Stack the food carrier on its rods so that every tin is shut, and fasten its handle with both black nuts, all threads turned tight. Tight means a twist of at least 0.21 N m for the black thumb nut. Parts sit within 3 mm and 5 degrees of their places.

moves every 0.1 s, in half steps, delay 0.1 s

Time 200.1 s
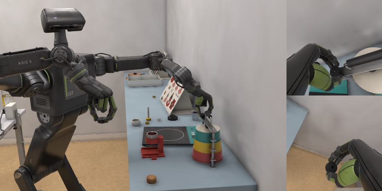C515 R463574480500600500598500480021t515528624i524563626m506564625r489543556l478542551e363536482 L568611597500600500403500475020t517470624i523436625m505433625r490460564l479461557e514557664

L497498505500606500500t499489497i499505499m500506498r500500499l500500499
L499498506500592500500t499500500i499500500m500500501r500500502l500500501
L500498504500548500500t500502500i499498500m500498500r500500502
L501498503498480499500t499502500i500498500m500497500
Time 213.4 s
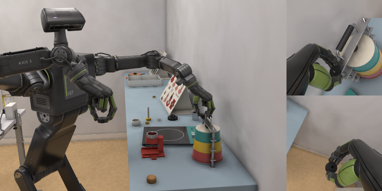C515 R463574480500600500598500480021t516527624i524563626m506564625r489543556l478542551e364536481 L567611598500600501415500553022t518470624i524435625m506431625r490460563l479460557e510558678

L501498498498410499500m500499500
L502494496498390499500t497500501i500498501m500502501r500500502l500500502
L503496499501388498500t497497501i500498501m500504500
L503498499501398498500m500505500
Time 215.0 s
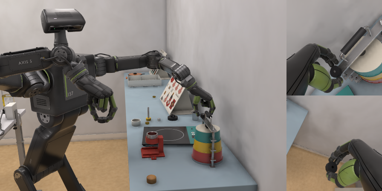C515 R463574480500600500598500480021t515528624i524563626m506564625r489543556l478542551e364536482 L568611598500600499400500500033t515476625i523429625m507428626r491460566l479461560e514557667

L502498501500392500500
L499498502500404500500m500501500
L496498503502432501500t500494500i500510500m500511500
L496498503502468501500
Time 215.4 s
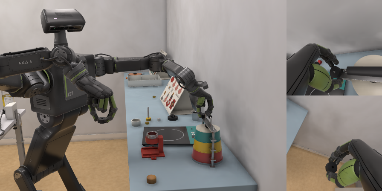C515 R463574480500600500598500480021t515528624i524563626m506564625r489543556l478542551e364536482 L568611597500600499423500437033t515477625i523430625m507429625r491460566l479461560e516558652

Li500505500m500500499
Lt500499500m499500499
Lt500492498i500503499m499507498r499499499l500500499
Lt501487496i499507498m499511497r500500497l500500497
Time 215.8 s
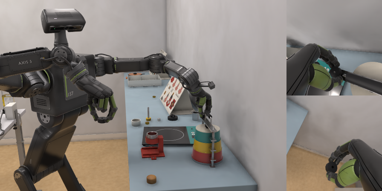C515 R463574480500600500598500480021t515528624i524563626m506564625r489543556l478542551e364536482 L568611598500600500432500426024t515473625i524436626m507431626r491460566l479461560e516558648

Li499508498m500511497r500500497l501500497
Lt500486496m500511496r500500497
L497498501500516500500t500485496i498508498m500512496r500500497l501499498
Rt503524492 L496498500500542500500t501483495i498508497r500500497l500500498
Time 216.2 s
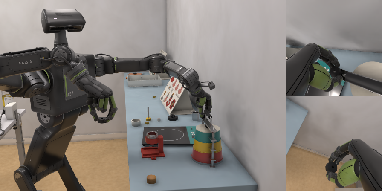C515 R463574480500600500598500480021t515528624i524563626m506564625r489543556l478542551e364536482 L568611597500600500431500427020t516471624i524438625m506433626r490460562l479461556e516558649

L496498500500562500500r500500497l500500498
L496498500500568500500t500483495r500500497l500500498
L497498501500552500500l500499498
L497498501498524499500t500486496i499507498m500511496r500499498l500499498
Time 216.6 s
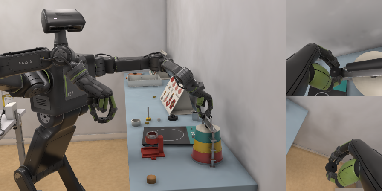C515 R463574480500600500598500480021t515528624i524563626m506564625r489543556l478542551e364536482 L568611597500600501409501459020t516471624i523438625m506434626r490460559l479460554e515558658

Lt499487497i499506499m500509497l500499498
Lt499488497i499505499
L497498501499500502500t500487496i499506498r499499499l500499499
Lt501485495m499510496
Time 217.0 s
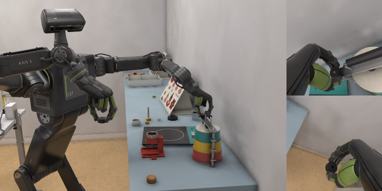C515 R463574480500600500598500480021t515528624i524563626m506564625r489543556l478542551e364536482 L568611597501600500405501469021t515472624i523438625m507434626r491459557l478459551e515557661

L497498501500500500500t501483495i499507498m499511496r499499499
L496498503500520500500t501482495i499508498m500512496r500498499
L496498503500558500500t500488497i499505499m500509497
L496498503500562500500i499505498
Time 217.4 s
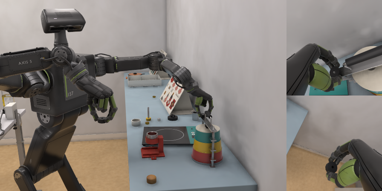C515 R463574480500600500598500480021t515528624i524563626m506564625r489543556l478542551e364536482 L568611597500600500403500475020t515471624i523438625m506434626r490458556l478458551e515557663

L496496503500532500500t500487496
L498498504500508500500t499485496i499507498m500510497
Lt499483495i499508498m500511496
Lt499485496i499507498m500510497
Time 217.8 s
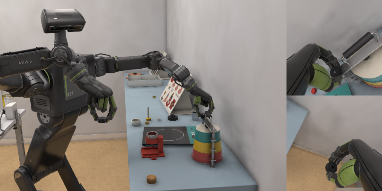C515 R463574480500600500598500480021t515528624i524563626m506564625r489543556l478542551e364536482 L568611597500600500400500503020t516472624i523438625m506434626r490457556l478458551e513558670

L496498503500516500500t499488497i499505498m500508497
L496498503500546500500
L498498504499550502500
L498498504500528500500t499485496i499506498m500509496
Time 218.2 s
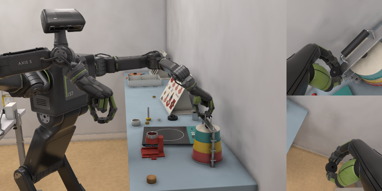C515 R463574480500600500598500480021t515528624i524563626m506564625r489543556l478542551e364536482 L567611597500600500403500524021t516472624i523438625m506434626r490457556l478458551e512558675

Lt499484495i499507498m500510496
Lt498482494i499508497m500511496
Lt498484495i499507498m500510497
L498498504499520502500t498482494m500511496
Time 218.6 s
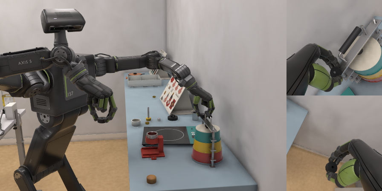C515 R463574480500600500598500480021t515528624i524563626m506564625r489543556l478542551e364536482 L567611597501600501405500531020t516472624i524439625m506434626r490457556l478458551e511558675

Re504498500 L496498504499558502500e490496524
L497498505500562500500
Rt504524492 L497498505498534499500t499482495m499511496
hold
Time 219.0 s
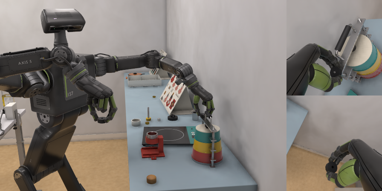C515 R463574480500600500598500480021t515528624i524563626m506564625r489543556l478542551e364536482 L567611597500600500419500558020t516472624i524439625m507434626r490457556l478458551e510558679

hold
Lt499487496i499506498m500508497
Lt499496499i500502499m500503499
Lt500501500i500499500m500499500
Lt500503500i500497500m500497500
L499498502t500505500i500495500m500495500
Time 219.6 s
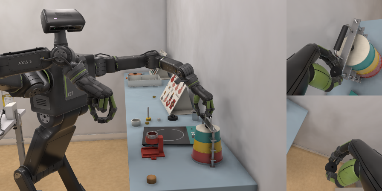C515 R463574480500600500598500480021t516527624i524563626m506564625r489543556l478542551e364536482 L567611598500600500421501561022t516473624i524437625m506433626r490457556l478458551e510558680

hold
Lt500501500m500498500
Lt499500500i500497500r500501502l500500502
L497498501500496500500t499500500i499497500m500500499r500502506l501502505e504494493
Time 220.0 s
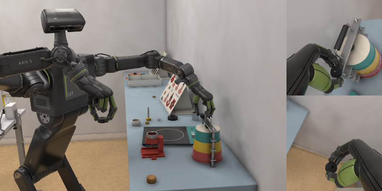C515 R463574480500600500598500480021t516527624i524563626m506564625r489543556l478542551e364536482 L567611598500600500421501561031t516477624i524432625m506428626r490457556l478458551e510558680

Re503502499 L498498499500468500500r500501504l500501503e505488485
L499498497500434500500m500500499l501502505
Rt502525491i498486495m500490496 L501498498500408500500r500502504
L503494499501394498500l501501504
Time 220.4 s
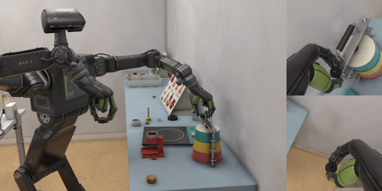C515 R463574480500600500598500480021t516527624i524563626m506564625r489543556l478542551e364536482 L567612598500600500408500540032t515477624i523430625m506429625r490459561l478460555e511556677

L503496499501388498500l500500502
L502498501501386498500r500500502
L502498501501398498500
L499498502500414500500t500496500i500504500m500504500r500499501
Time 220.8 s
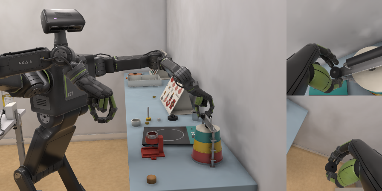C515 R463574480500600500598500480021t516528624i525563626m506564625r489543556l478542551e364536482 L568611597500600499408500460032t515477624i523430625m506429625r490461565l479461559e515556659

L496500503502448501500t500495500i500509500m500511500
Li500504500m500510500
L496498503500498500500t499496500i500505500m500499500
Lt500497499i500501500m500503498
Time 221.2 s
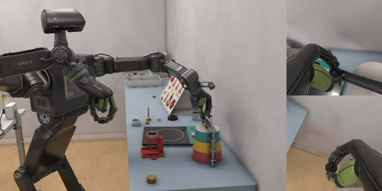C515 R463574480500600500598500480021t516528624i525563626m506564625r489543556l478542551e364536482 L569611597501600500432501427024t516473624i523436625m507433626r490460566l479461559e516557648

Lt500490497i500504499m499507497r500500498l500500498
Lt500488497i499505498m499510497r500500497l501500497
Lr500500497
L497498501500504500500t500488497i499505498m500510497r500500497l501499497
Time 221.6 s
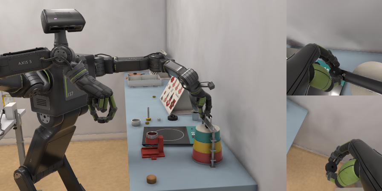C515 R463574480500600500598500480021t516528624i525563626m506564625r489543556l478542551e364536482 L568611597501600500432500427021t516471624i524437625m506432626r490460564l479461558e516557648

L497498501500526500500t500486496i499506498r500500497
L496498503500550500500t500484495i499507498m500511496r500500497l500500498
L495498502500564500500m500512496r500500497l500500498
L496496503499564502500t498486496m500510496l500500498
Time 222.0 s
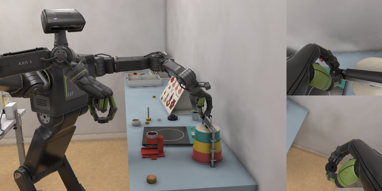C515 R463574480500600500598500480021t516528624i525563626m506564625r489543556l478542551e364536482 L568611597501600500419501441020t518471624i523437625m506433626r490460560l479460555e516556653

L496496503499542502500t497484495i499508498m500511496r500499498l500499498
L497496501500516500500t495485495l500499498
Lr500499498
Lt494485495i499507498r499499499l500499499
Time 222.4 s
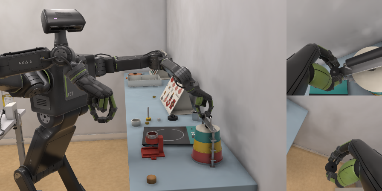C515 R463574480500600500598500480021t516528624i525563626m506564625r489543556l478542551e364536482 L568611597500600500405500469019t520470624i523438625m506434625r490459558l479459552e515556661

L496496503498504499500
L496496503498534499500
L496498503500566500500t493485495i499506498r500498499
L496496504500554500500
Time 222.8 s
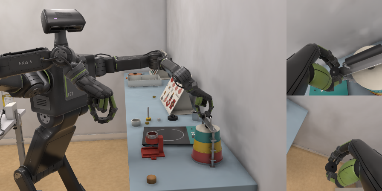C515 R463574480500600500598500480021t516528624i525563626m506564625r489543556l478542551e364536482 L568611597500600500402500479018t519470624i523439625m506434625r490459557l478458551e514556664

L497496505500524500500
hold
Lt491485495
L498496504500504500500
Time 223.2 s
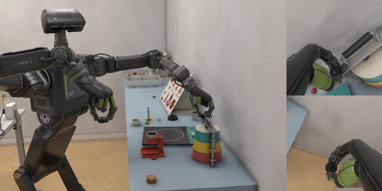C515 R463574480500600500598500480021t516528624i525563626m506564625r489543556l478542551e364536482 L567611597500600500400500503019t519470624i523438625m506434626r490457556l478458551e513556670

L498498504500528500500
L497498505500554500500
L497496505498544499500
Lt490485495
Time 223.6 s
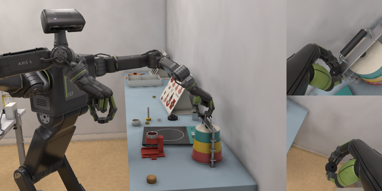C515 R463574480500600500598500480021t516528624i525563626m506564625r489543556l478542551e364536482 L567611597500600501403500523018t519470624i523439625m506434625r490457556l478458551e512557674

hold
L499498502500502500500
hold
Li500499500
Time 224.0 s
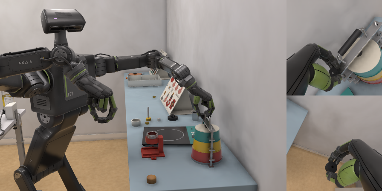C515 R463574480500600500598500480021t516528624i525563626m506564625r489543556l478542551e364536482 L567611597501600500405501530016t515469624i523442623m506433626r490457556l478458551e511557675

L499498506500504500500
L499498506501528503500
L496498507501554503500
L498498508500544500500t493488495i500503499
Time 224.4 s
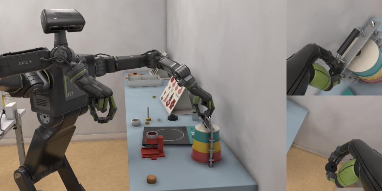C515 R463574480500600500598500480021t516528624i525563626m506564625r489543556l478542551e364536482 L567611597500600500410500543016t515468624i523442623m506433626r490457556l478458551e510557678

hold
Lt495488496i500504499m500513495
hold
Lt496490497m499510497
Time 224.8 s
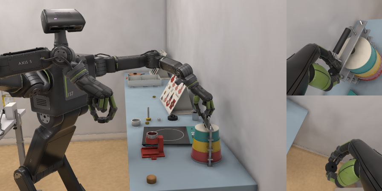C515 R463574480500600500598500480021t516528624i525563626m506564625r489543556l478542551e364536482 L567611597500600500417500555013t514467623i523443623m507434625r490457556l478458551e510558679

Lt499496499i500501500m499503499
Lt500501499i500498500m499498500
Lt500503500i500496500m500497500
Lt499505500i500494501m500495500
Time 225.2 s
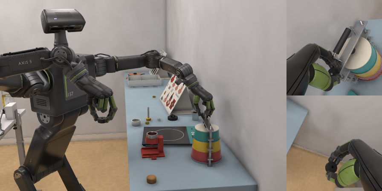C515 R463574480500600500598500480021t516528624i525563626m506564625r489543556l478542551e364536482 L567611598500600500417500555017t515469623i523442623m506432626r490457556l478458551e510558679

Lt499508501i501489502m500494500r500501502l500501501
Lt500508501i501490502r500502506l501502505
Lm500499500r500501504l500501504
Li500497500r500503504l501502504
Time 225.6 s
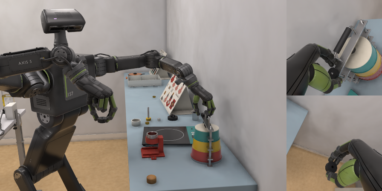C515 R463574480500600500598500480021t516528624i525563626m506564625r489543556l478542551e364536482 L567611598500600500417500555033t514477624i524431625m507426626r490459560l478460554e510558679

Li500498500m500502499r500502504l501502503
Ll501501503
Lm500501500
Lr500500502
Lr500499501l500500501
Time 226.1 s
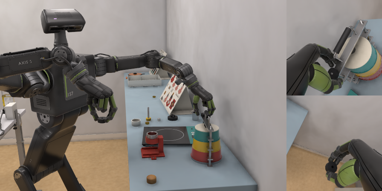C515 R463574480500600500598500480021t516528624i525563626m506564625r489543556l478542551e364536482 L567611598500600500417500555035t514478624i524429625m507428625r490460565l479461559e510558679

Lr500499501
L499498502500498500500e503494495
L503498508500474500500t501495499i500501500m500503499l500499500e503490490
L507496513500444500500t501499500m500501500l500500501
L504498511500418500500t501497500m500502500l500499500
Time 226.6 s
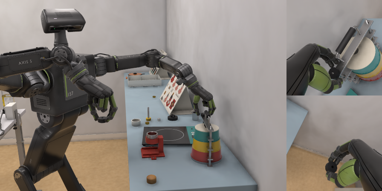C515 R463574480500600500598500480021t516528624i525563626m506564625r489543556l478542551e364536482 L568612599500600500410500543031t515476624i524429625m507430625r490460566l479461559e510556678

L504492502499400497500t500502500m500499500l500500501
L503498499501388498500t500501500
L503498499501386498500m500499500
L500498500501398498500
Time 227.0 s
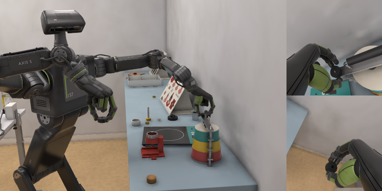C515 R463574480500600500598500480021t516528624i525563626m506564625r489543556l478542551e364537482 L569611599501600499409500458032t515477624i524430625m507429625r490460566l478461560e515556660

L497498501502420501500t500498500i500503500m500503500
L496498503502452501500t500495500i500505500m500505500
L496498503500482500500t500495499i500502499m500503499l501500499
Lt501490498i499503499m499505498r500500497l501500497
